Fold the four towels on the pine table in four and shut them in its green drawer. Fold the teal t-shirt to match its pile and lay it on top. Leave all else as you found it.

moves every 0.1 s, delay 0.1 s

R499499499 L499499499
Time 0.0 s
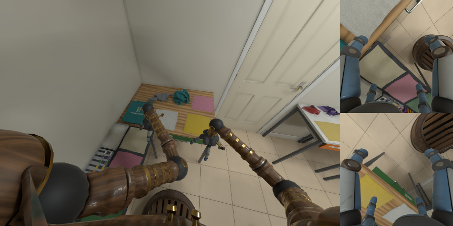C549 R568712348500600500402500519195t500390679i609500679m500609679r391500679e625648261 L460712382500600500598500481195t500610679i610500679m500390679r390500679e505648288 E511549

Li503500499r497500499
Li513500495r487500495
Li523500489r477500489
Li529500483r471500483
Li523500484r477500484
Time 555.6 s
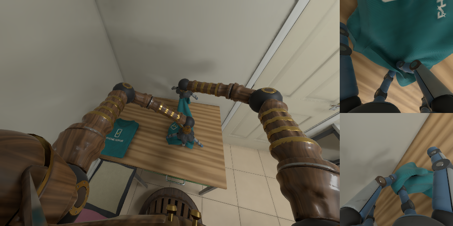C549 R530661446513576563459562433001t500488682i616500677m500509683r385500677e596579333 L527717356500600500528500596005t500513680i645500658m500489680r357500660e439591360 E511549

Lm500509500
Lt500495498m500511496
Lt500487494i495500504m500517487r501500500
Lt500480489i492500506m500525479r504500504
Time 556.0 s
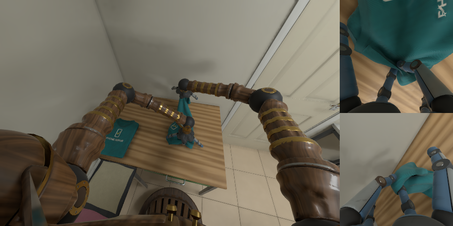C549 R530661446513576563459562433001t500488682i616500677m500509683r385500677e596579333 L527717356500600500528500596001t500513680i645500658m500492682r357500661e439591360 E511549

Lt500479487i492500506m500530476r507500506
Li492500506m500531477r507500505
Lt500482489i492500506r507500505
Li492500505r507500505
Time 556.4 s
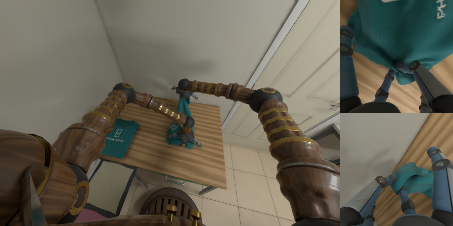C549 R530661446513576563459562433001t500488682i616500677m500509683r385500677e596579333 L527717356500600500528500596000t500510678i635500666m500490681r366500668e439591360 E511549

Li492500505r508500505
Li492500505
Li492500505
Li492500504r504500502
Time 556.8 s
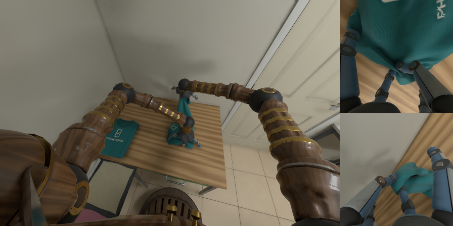C549 R530661446513576563459562433001t500488682i616500677m500509683r385500677e596579333 L527717356500600500528500596000t500510678i625500672m500490681r374500673e439591360 E511549

Li491500504r504500502
Li493500503r504500502
Lr504500502
Lr504500502
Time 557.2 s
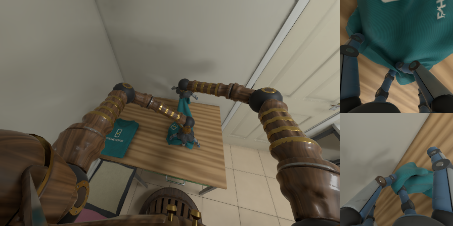C549 R530661446513576563459562433001t500488682i616500677m500509683r385500677e596579333 L527717356500600500528500596000t500510678i616500676m500490681r379500675e439591360 E511549

Li499500501
L500495498r503500501
L500484498e499490502
L500476499r502500501e497485503
L499473500r502500501e496484503
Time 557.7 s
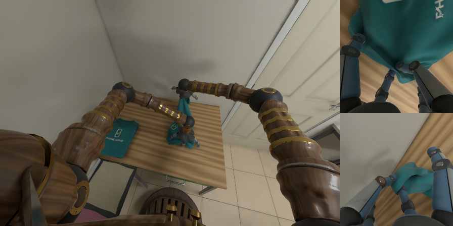C549 R530661446513576563459562433001t500488682i616500677m500509683r385500677e595579333 L527713356500600500528500596000t500510678i616500677m500490681r383500676e438587361 E511549

L499473498e497484503
L501472499
L501479499
L500490499
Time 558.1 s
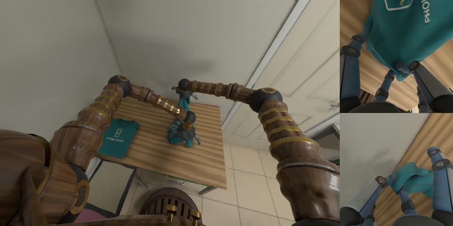C549 R530661446513576563459562433001t500488682i616500677m500509683r385500677e596579333 L527701356500600500528500596000t500510678i616500677m500490681r384500677e436580362 E511549

hold
hold
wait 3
Rt500525485i501500499m500466479r499500499
Rt500510491i510500495m500484489r489500495
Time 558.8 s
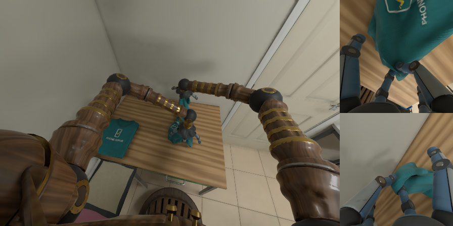C549 R530661446513576563459562433001t500488682i616500677m500509683r385500677e596579333 L527700356500600500528500596000t500510678i616500677m500490681r384500677e436580362 E511549

Rt500488496i517500491m500513498r483500491
Rt500478498i522500487m500527498r477500486
Rt500477499i518500488m500531498r482500488
Rt500482500i513500490m500526498r485500488
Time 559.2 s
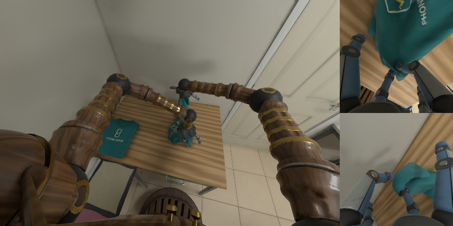C549 R530661446513576563459562433039t500469680i637500665m500528681r362500664e596579333 L527700356500600500528500596000t500510678i616500677m500490681r384500677e436580362 E511549

Rt500493499i509500493m500515497r492500493
Rm500508497
Rm500500499r497500497
Rm500496501r497500497
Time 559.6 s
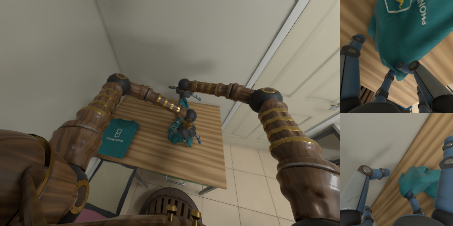C549 R530661446513576563460562433061t500462679i645500658m500543677r358500661e596579333 L527700356500600500528500596000t500510678i616500677m500490681r384500677e436580362 E511549

hold
Rr497500497
Rr497500497
Rr497500497
Rr494500494
hold
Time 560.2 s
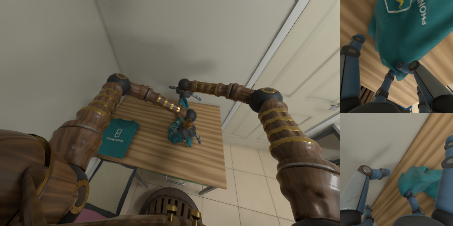C549 R530661446513576563459562433057t500462679i646500657m500539679r360500663e596579333 L527700356500600500528500596000t500510678i616500677m500490681r384500677e436580362 E511549

Rm500499500
R499499498
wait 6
R508495495 L499495500
R518491491 L499489500
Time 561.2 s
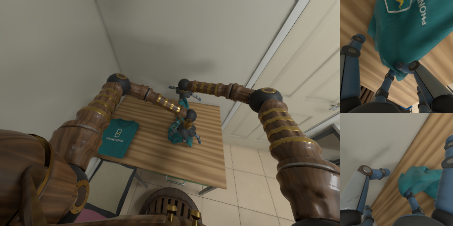C549 R531661445513576563460562433057t500462679i646500657m500538679r360500663e597579333 L527699356500600500528500596000t500510678i616500677m500490681r384500677e436579362 E511549

R529486487 L499484501
R536484484e531488488 L499480501
R539484482 L498478502
R538485480m500499500 L497476503e496485501
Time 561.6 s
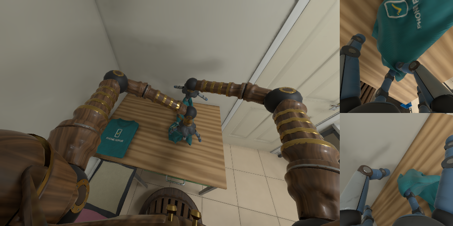C549 R545655439513576564460563434057t500462679i646500657m500538679r360500663e612574327 L526692357500600500528500596000t500510678i616500677m500490681r384500677e433575363 E511549

R537489478500500502500 L496474505500494500500e495483501
R536491476500500504500 L495471507500488500500
R535494473501500505500m500498499 L493469508500485500500
R534495471502500506500e538500468 L491467510500483500500m499531478
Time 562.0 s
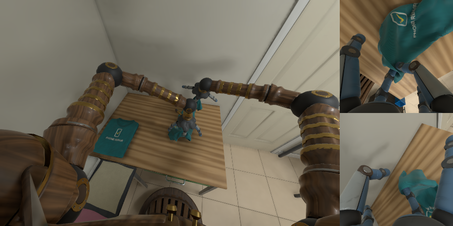C549 R561650429509576565457562434056t500462679i646500657m500538679r360500663e630571314 L524678360500600500513500599000t500510678i616500677m501490681r384500677e428565363 E511549

R534498470502500506500m500499500 L491466510499482500500
R533498470501500506500m500501500 L492466511500482501500
R533499470501500506500 L491467511500482501500
R533498471502500506500 L491466511500482500500e489482497
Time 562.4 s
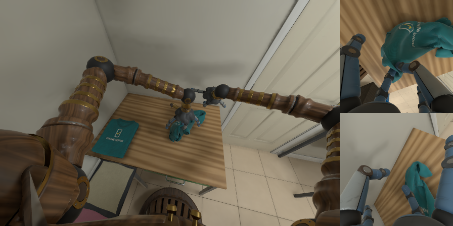C549 R576650416502574567451559436056t500462679i646500657m500538679r360500663e646574297 L520665366500600500485500599000t500510678i616500677m502490681r384500677e422558362 E511549

R533498471502500506500 L491466512500482500500e492481497
R532498470502500506500 L491466511500482500500e492480496
R531498470502500506500 L491466511499482500500
R529498472501501506500 L491467511499482500500
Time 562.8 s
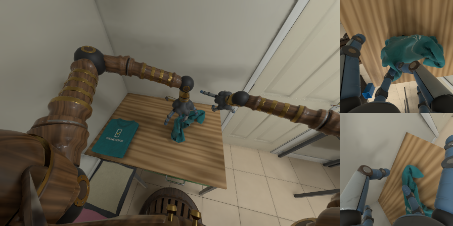C549 R590649404496572570446557438056t500462679i646500657m500538679r360500663e659575276 L517649371500600500458500591000t500510678i616500677m502490681r384500677e417548360 E511549

R523498475501501506500 L491468510501482500500
R515499478502500506500 L490471508502483499500e491482495
R507499481502501506500 L491473507503483497500e489482494
R501499484501502506500 L492474506503483496500e487483493
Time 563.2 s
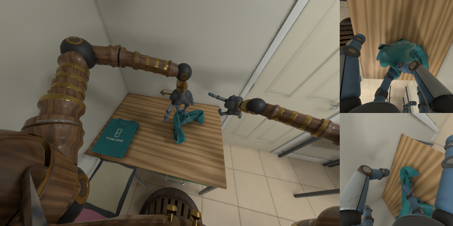C549 R598649394490569572440553441056t500462679i646500657m500538679r360500663e664578261 L513637376502600503435499576000t500510678i616500677m503490681r384500677e411540358 E511549

R497500485501502505500 L491475505504483496500
R496500486501501505500 L491475505504483496500
R496500486502501506500 L492475505504483496500
R495499487502502506500 L492476505504483496500
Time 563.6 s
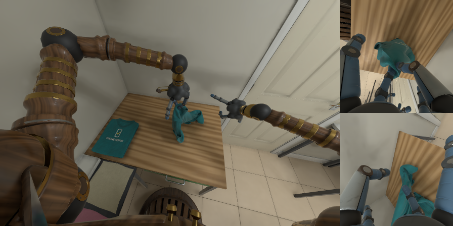C549 R597649388486567573434549443056t500462679i646500657m500538679r360500663e666584252 L511626378507599510418500557000t500510678i616500677m504491681r384500677e405533354 E511549

R496499486501502505500 L492476505504483496500e489494494
R495500486501501505500 L491476505504483497500e488501496
R495500487502501506500 L492475505504483496500
R495499486502502506500 L492475505504483496500
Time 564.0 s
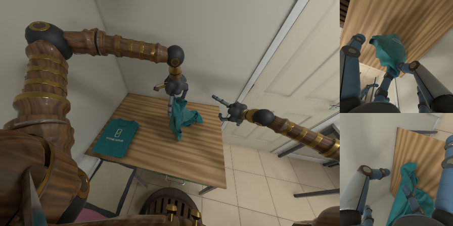C549 R595649383483564575428544446056t500462679i646500657m500538679r360500663e666590245 L508615382509598519406502533000t500510678i616500677m505491681r384500677e400530351 E511549

R495499486502502505500 L492476504504484496500e493497496
R496500486502501505500 L492476504504483497500e492505499
R495500486501501506500 L492476505504483497500e494502498
R495500487501502506500 L492476505504483496500e496501498
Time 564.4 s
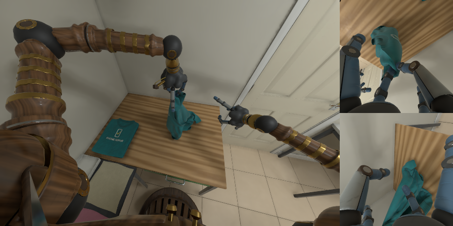C549 R593649377479560577423539449056t500462679i646500657m500538679r360500663e666596236 L505605384508596527401507508000t500510678i616500677m505491681r384500677e396529349 E511549

R494500487502502505500 L492476504504483496500e496505500
R494499488502501505500 L493476504505483496500e497500499
R492499489501501506500 L493476503505485494500
R491499490500502506500 L494476502505486491500
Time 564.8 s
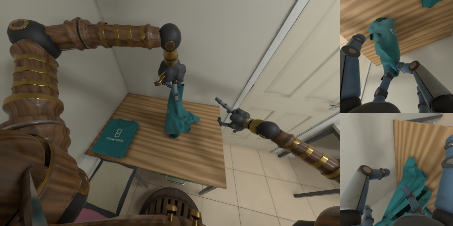C549 R591649372476557579419533452056t500462679i646500657m500538679r360500663e664602229 L502594387508593535402515483000t500510678i616500677m506491680r384500677e393528347 E511549

R490500492500502506500 L494477502505486489500
R490500493500502506500 L494478502506487489500
R490499493499502506500 L494478501506487489500
R490499493499502506500 L495478501505487489500e490505496
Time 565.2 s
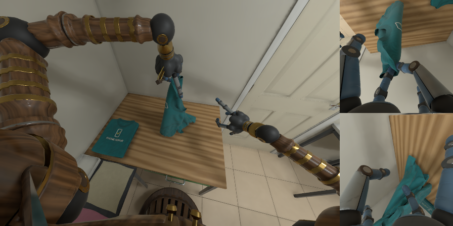C549 R587649369474555580415525454056t500462679i646500657m500538679r360500663e662607225 L501584388515588545412532466000t500510678i616500677m507491680r384500677e387526343 E511549

R490500493500502505500 L495477501505486489500e492513500
R490500493500502505500 L496478501505486489500e493510500
R490500493500502506500 L495478501506487490500
R490499493500502506500 L495477501506487490500
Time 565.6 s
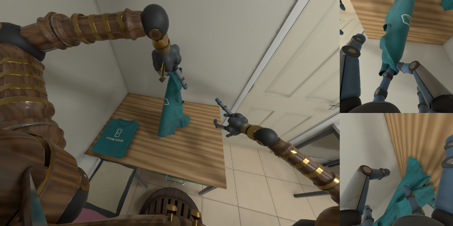C549 R583649367472553580411518457056t500462679i646500657m500538679r360500663e659614222 L499575390518581555427549452000t500510678i616500677m507491680r384500677e383529342 E511549

R490499492500502506500 L495478500506486489500
R490499492500502506500 L496477501506486489500
R489500493500502506500 L496478501505487489500
R490500493500502506500 L496478501505487489500e500494497
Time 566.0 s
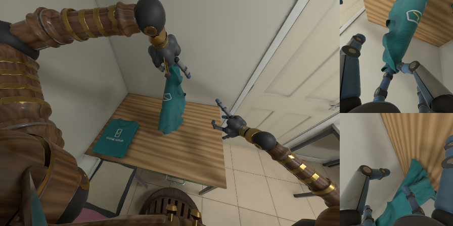C549 R579649364469550581409509460056t500462679i646500657m500538679r360500663e655620218 L498565391519574565448564443000t500510678i616500677m507491680r384500677e381527340 E511549

R490500493500502506500 L495478501506486490500e501490497
R490499493500502505500 L495478501506487490500e502491497
R492499494500502504500 L497482500504489492500
R494499496500501503500 L497487500503492494500
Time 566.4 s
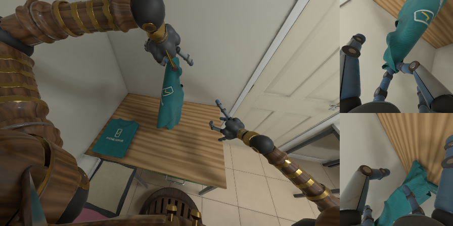C549 R575649362468547582407502463056t500462679i646500657m500538679r360500663e651626215 L496556392516566573469574440000t500509678i616500677m507492680r384500677e382523339 E511549

R497499498500500502500 L498493500
R499500499500500501500 L499498500501499499500
R499500499 L499499499
hold
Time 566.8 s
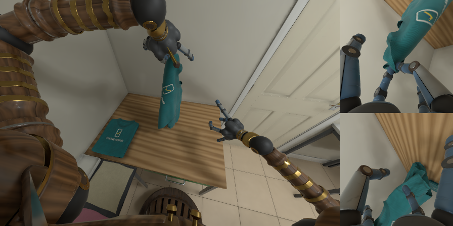C549 R574649361468547582407500463056t500462679i646500657m500538679r360500663e650627214 L496554393515564575474576440000t500509678i616500677m507492680r384500677e382523339 E511549

hold
hold
L498499498
hold
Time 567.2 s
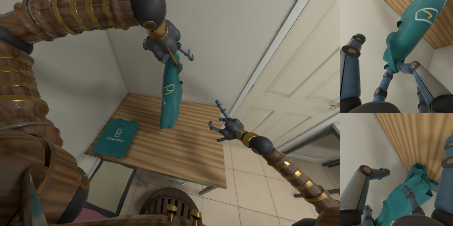C549 R574649361468547582407500463056t500462679i646500657m500538679r360500663e650627214 L496554393515564575474576440000t500509678i616500677m507492680r384500677e382523339 E511549

hold
hold
hold
hold
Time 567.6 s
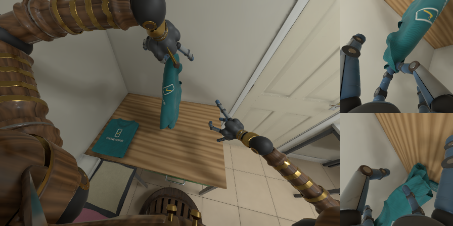C549 R574649361468547582407500463056t500462679i646500657m500538679r360500663e650627214 L496554393515564575474576440000t500509678i616500677m507492680r384500677e382523339 E511549

R499498499
R499495499e499498502 L499496498e500497501
R499490499e499493502 L499490498e500492501
R499485498e500486502 L498484498e500486501
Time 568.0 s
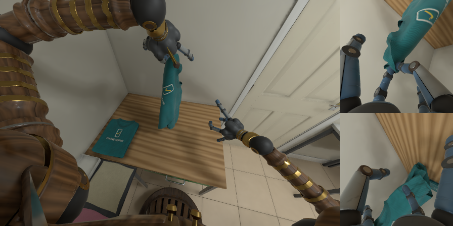C549 R574649361468547582407500463056t500462679i646500657m500538679r360500663e650627214 L496554393515564575474576440000t500509678i616500677m507492680r384500677e382523339 E511549

R499480498e501481502 L498480498e501482501
R500476499e501478503 L499476499e501480501
R500474499e502477504 L499473499e501479501
R499475499e502478504 L499474499e501479501
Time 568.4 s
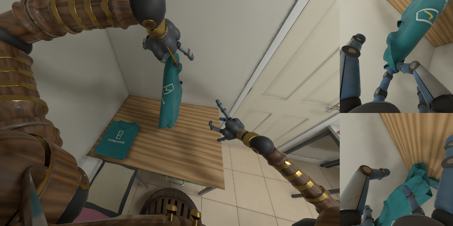C549 R575648361468547582407500463056t500462679i646500657m500538679r360500663e651626214 L496553393515564575474576440000t500509678i616500677m507492680r384500677e382522338 E511549

R499478499e501479504 L499477499e501480501
R499480499e500481503 L499481499e501481501
R499480499e500481503 L499480498e501482501
R499480499e500481502 L498480498e500482501
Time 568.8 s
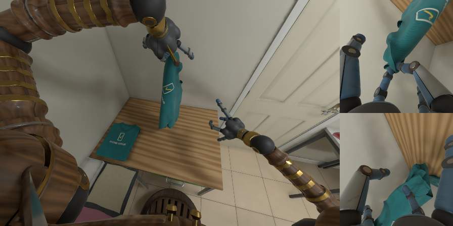C549 R575647361468547582407500463056t500462679i646500657m500538679r360500663e651626214 L496552393515564575474576440000t500509678i616500677m507492680r384500677e382522338 E511549

R499480499e500480502 L498479498e500481501
R499479499e500479503 L499479499e501481501
R499480499e500480503 L499479499e501481501
R499480499e500481503 L499479499e501481501
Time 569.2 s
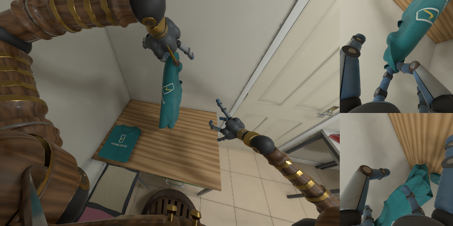C549 R575648361468547582407500463056t500462679i646500657m500538679r360500663e651626214 L496553393515564575474576440000t500509678i616500677m507492680r384500677e382522338 E511549

R499479499e500481503 L499479498e501482501
R499480498e500481502 L499481498e500482501
R499480498e500480502 L498480498e500482501
R499479499e500480503 L498479498e500481501
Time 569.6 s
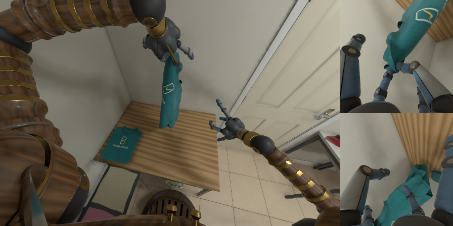C549 R574648361468547582407500463056t500462679i646500657m500538679r360500663e651626214 L496553393515564575474576440000t500509678i616500677m507492680r384500677e382522338 E511549

R499479499e500480503 L499478498e501481501
R499480499e500480503 L499480499e501482501
R499481499e500481502 L499481499e501482501
R499484499e499482502 L499484498e500483502
